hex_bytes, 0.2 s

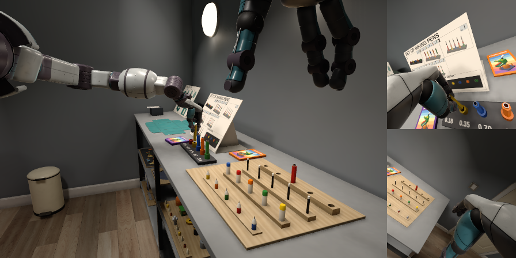R 115 10 314, 0 100 0, 93 0 37, 119, tips 21 -14 152, 30 130 154, 6 130 155. L 2 297 1250, 2 100 1, -67 2 -74, 0, tips 22 -43 153, 24 -73 155, 9 -56 79. Base. Camera 415, 0 23 97, 100 2 0

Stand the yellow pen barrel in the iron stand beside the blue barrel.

8008008008008008000008008008008008008008008008007FF80080B800800800FFF7F880E801800800800800800800800800800
